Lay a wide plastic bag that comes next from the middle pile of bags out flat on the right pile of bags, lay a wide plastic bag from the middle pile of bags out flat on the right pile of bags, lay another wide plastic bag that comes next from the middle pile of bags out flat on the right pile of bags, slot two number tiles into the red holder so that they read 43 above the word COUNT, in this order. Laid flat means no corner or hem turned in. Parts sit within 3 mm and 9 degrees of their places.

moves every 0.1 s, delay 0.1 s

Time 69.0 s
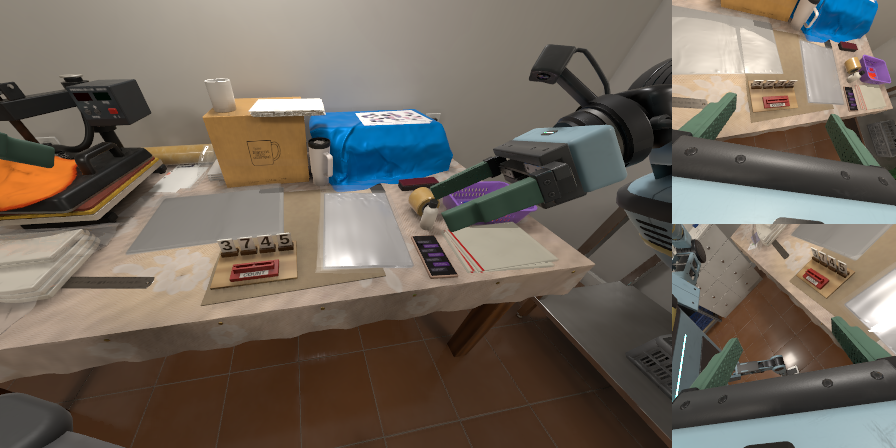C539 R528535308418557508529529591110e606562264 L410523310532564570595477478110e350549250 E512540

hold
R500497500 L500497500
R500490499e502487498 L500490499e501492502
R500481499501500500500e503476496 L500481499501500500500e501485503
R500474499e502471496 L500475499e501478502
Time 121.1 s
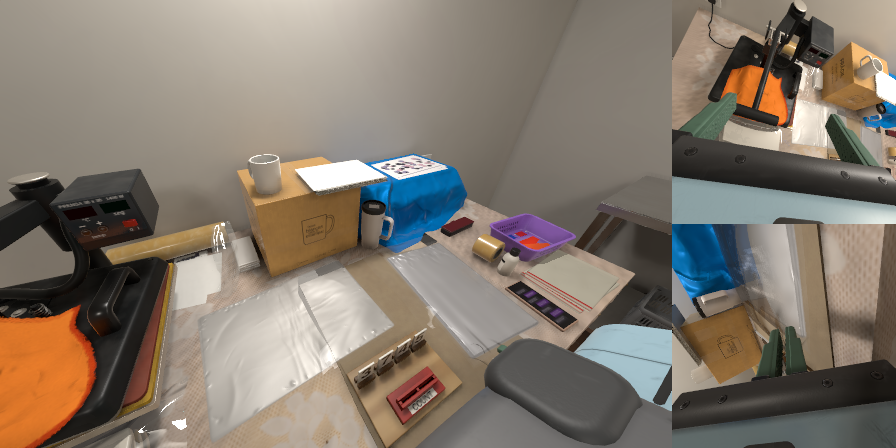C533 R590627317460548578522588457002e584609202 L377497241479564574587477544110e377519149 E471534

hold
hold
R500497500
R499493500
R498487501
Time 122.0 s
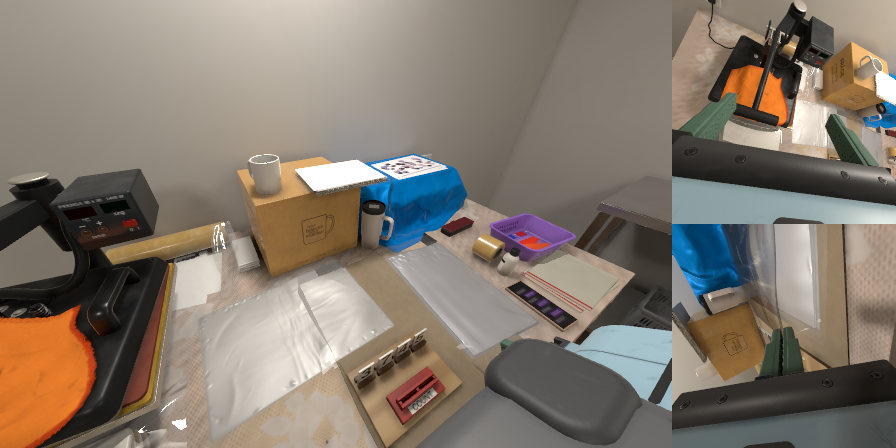C533 R588618317460549578522587457002e588607202 L377497241479564574587477544110e377519149 E471534

R497486501
R499492501
R500497500
hold
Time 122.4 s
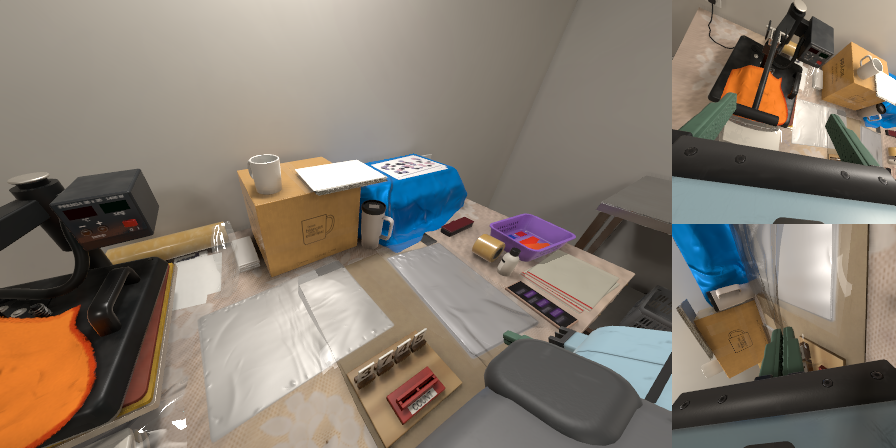C533 R587613318460548578522587457002e590606202 L377497241479564574587477544110e377519149 E471534

R500500500
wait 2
R499502498
R498506496
R497512493
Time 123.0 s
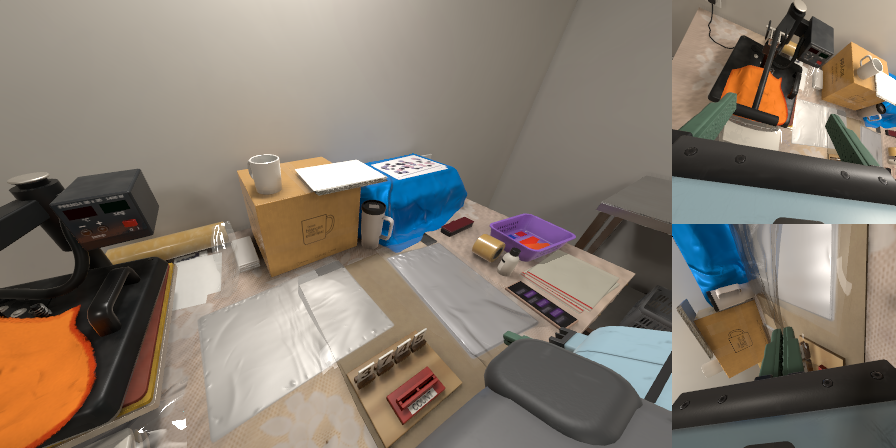C533 R587614317460548578522587457002e589606201 L377497241479564574587477544110e377519149 E471534

R496517490
R497519491
R501517494
R506515498
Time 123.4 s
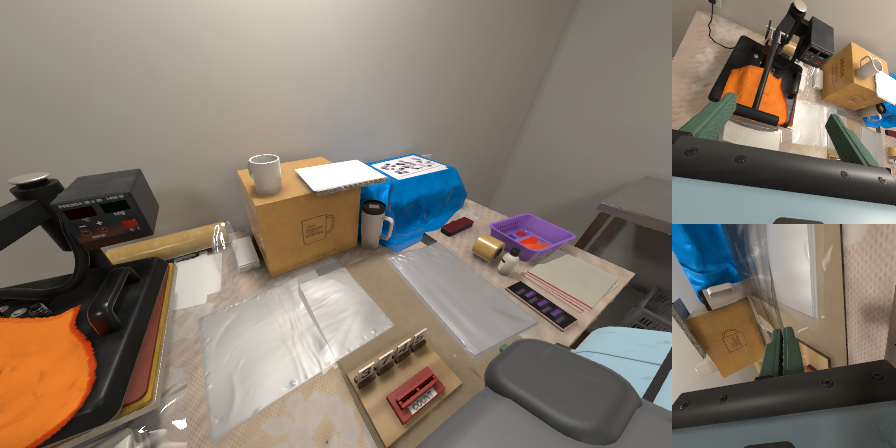C533 R586622313460548578522588457002e583606198 L377497241480564574587477544110e377519149 E471534

R509513501499500499500
R511512503
R511512503499500499500
R510511502498500499500
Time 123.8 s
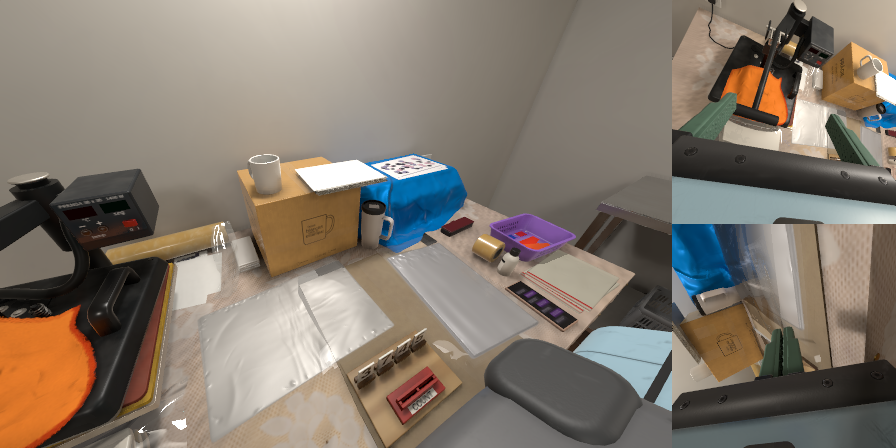C533 R591627314460550577523587456002e585607199 L377497241479564574587477544110e377519149 E471534

R508511502
R507509502498500499500
R505506502498500499500
R503504501
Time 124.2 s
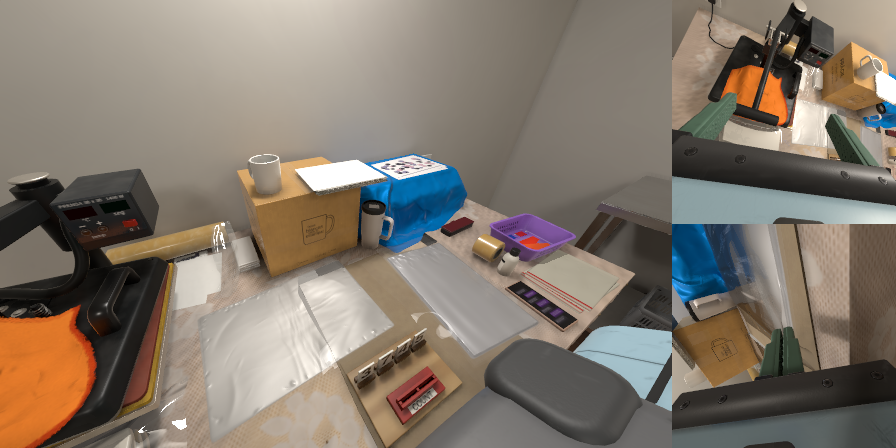C533 R593631315461552576524585454002e587607201 L377497241479564574587477544110e377519149 E471534

hold
hold
hold
hold
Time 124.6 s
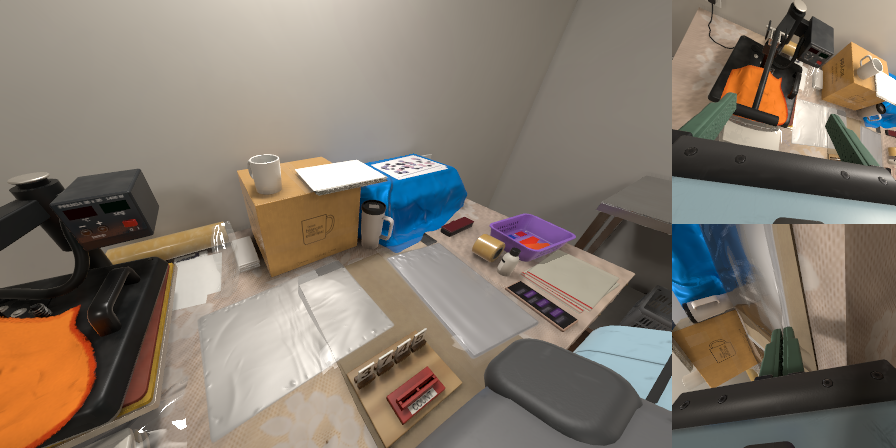C533 R594632315461553576525585453002e587607201 L377497241479564574587477544110e377519149 E471534

hold
R500500500500500500520
hold
hold
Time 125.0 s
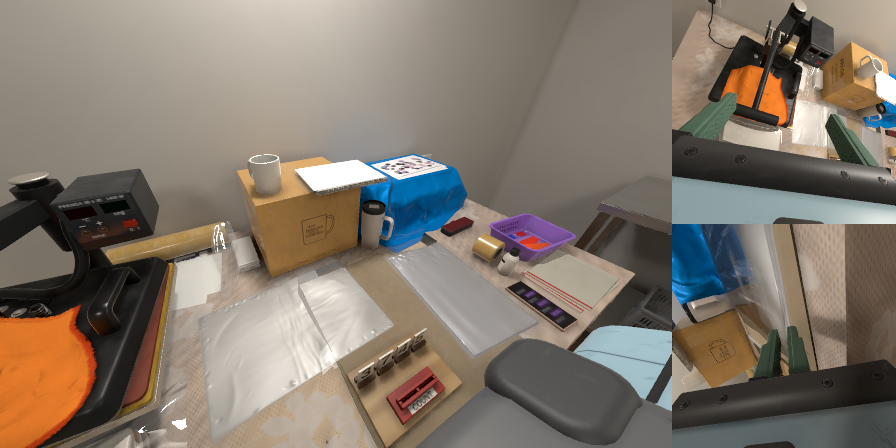C533 R594632315461553576525585453022e587607201 L377497241479564574587477544110e377519149 E471534

hold
R501500498
R502500494
R504498490e495498493
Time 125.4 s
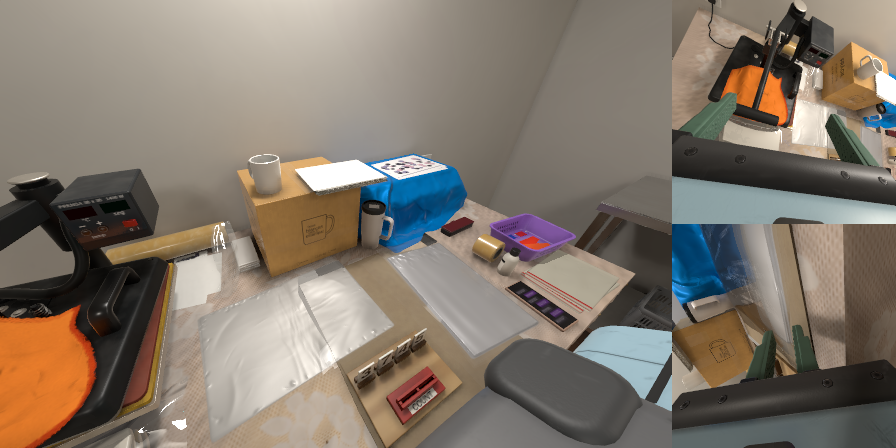C533 R594632314461553576525585453022e587607200 L377497241479564574587477544110e377519149 E471534

R506494485499501500500
R506487485498503499503
R504476491496505498500
R500469501495505497508
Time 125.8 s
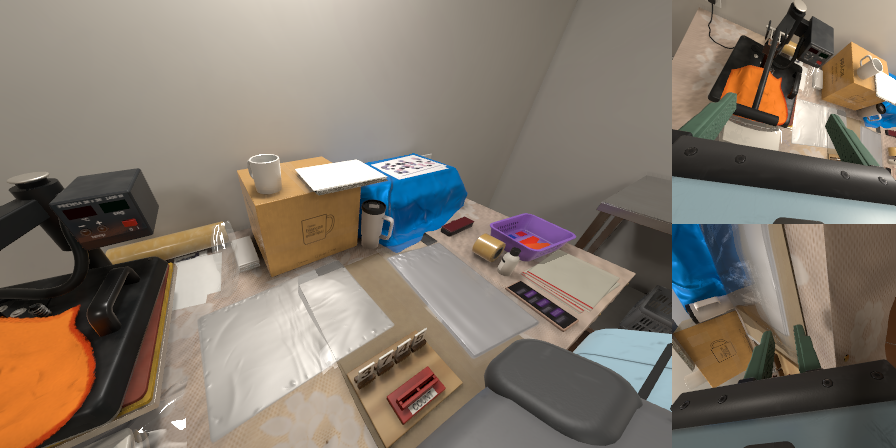C533 R596625308465556575524583450025e586603195 L377497240479564574587477544110e377518149 E471534

R493471513493501495500
R486478524491496494507
R480486532489492493500
R477492536488489492507
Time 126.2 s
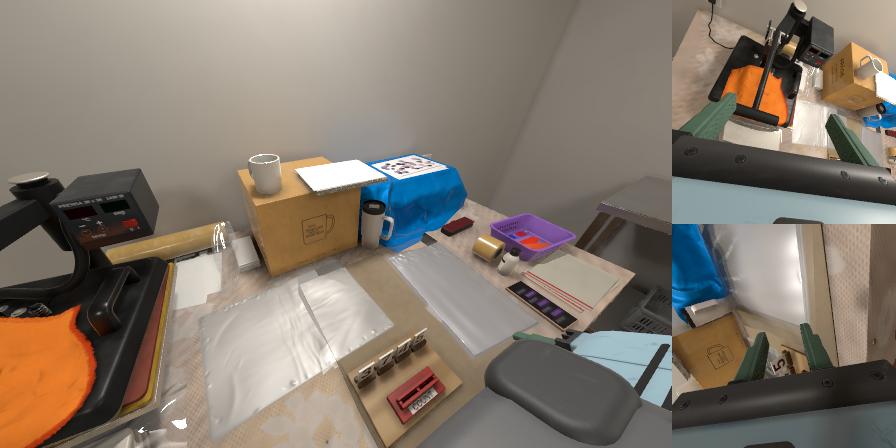C533 R591615317468568566533573441040e603601207 L377497240479564574587477544110e377518149 E471534

R476494538488488492500
R477494537489488492508
R477493537489488492500
R477494537489488492505
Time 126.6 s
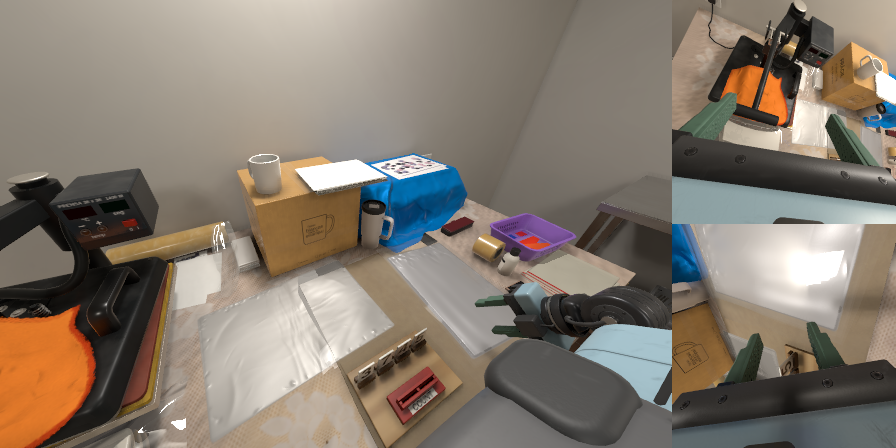C533 R581613334467582547552557437055e622596240 L377497240479564574587477544110e377518149 E471534

R476494537489488492500
R475494534489487492500
R473495529492486493500
R469498522495484495500
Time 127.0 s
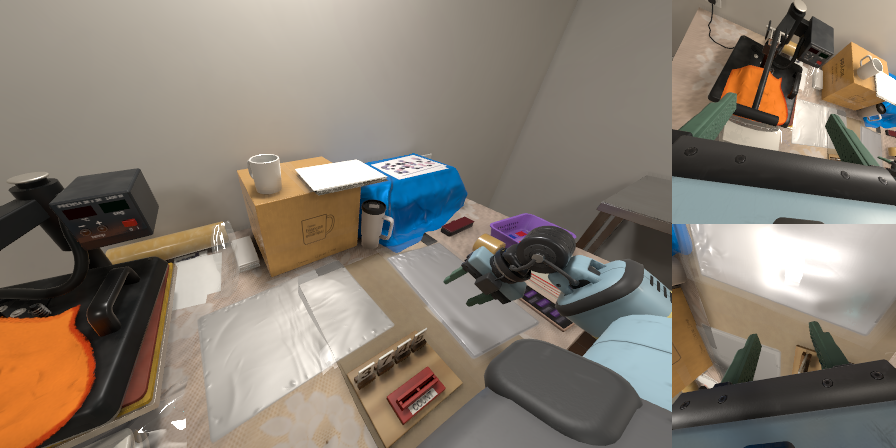C533 R570610349470592527570540441060e628581272 L377497240479564574587477544110e377518149 E471534

R465502514497483497500
R465504508499483498500e497460537
R471504504500486499500e498460528
R477503502500489500500e496471521
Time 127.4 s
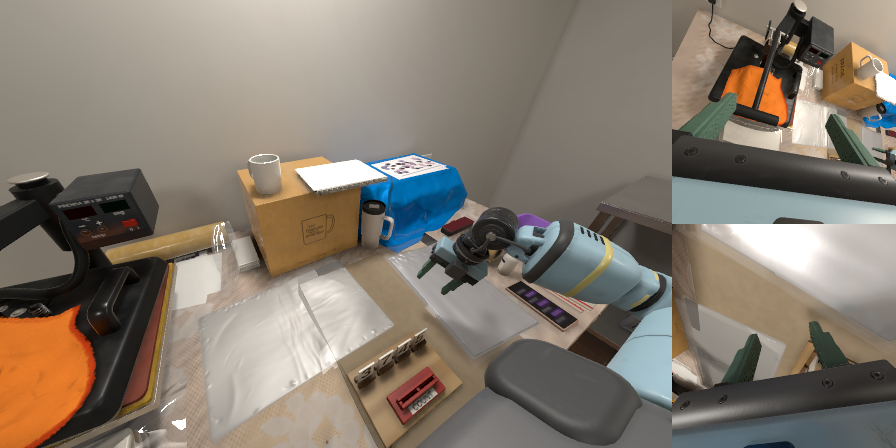C533 R557612353470594517584534457060e628563289 L377497240479564574587477544110e378518149 E471534

R480503502500491501500e492495515
R478503503501490500500e486520513
R471505504501487499500e476538517
R464505505500484499500e469538522
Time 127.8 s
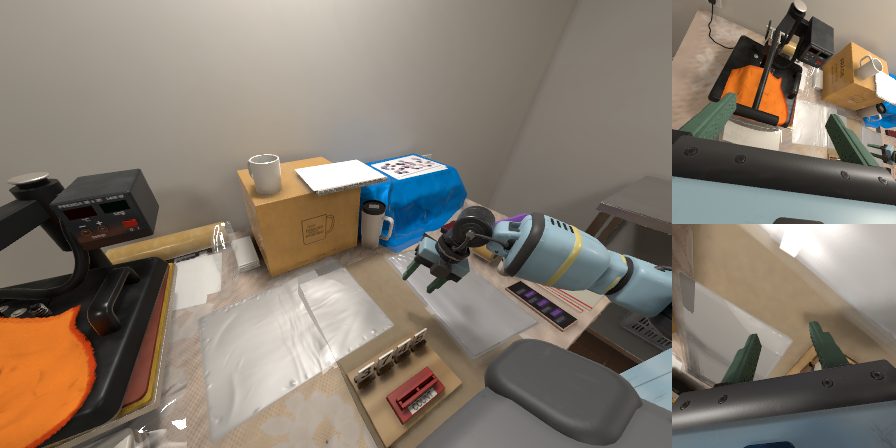C533 R547613355469594512590534471060e621569296 L377497240479564574587477544110e377518149 E471534

R461505506500482499500e464532524
R461504506500481499500
R461505506500481498500
R461506506500482498500
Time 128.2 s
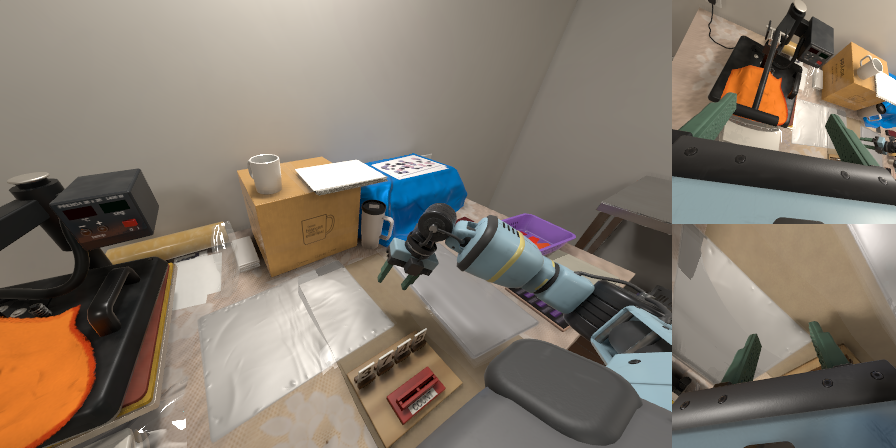C533 R530616357469595503595531497060e604581307 L377497240479564574587477544110e377518149 E471534

R461505506500482499500
R462505506501482499500
R462505506501482498500
R462506506500482498500
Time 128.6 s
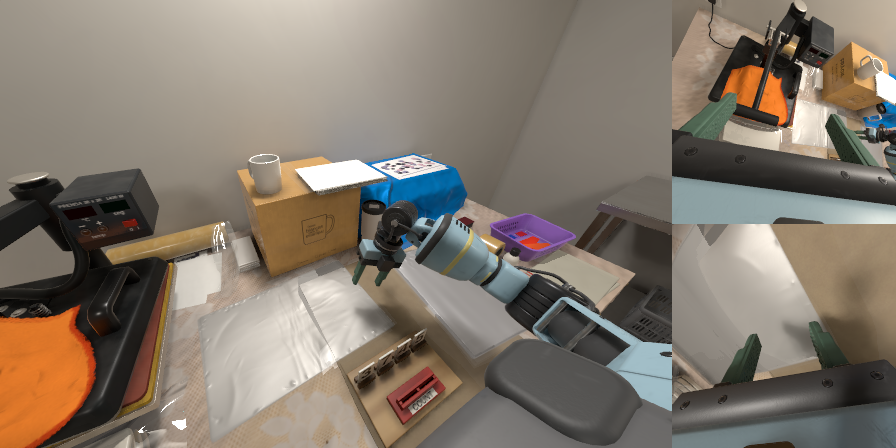C533 R514618360472596495593529523060e586585315 L377497240479564574587477544110e377518149 E471534

R462506506500482498500
R464507506500483498500
R470511504500486499500
R477515501500490500500
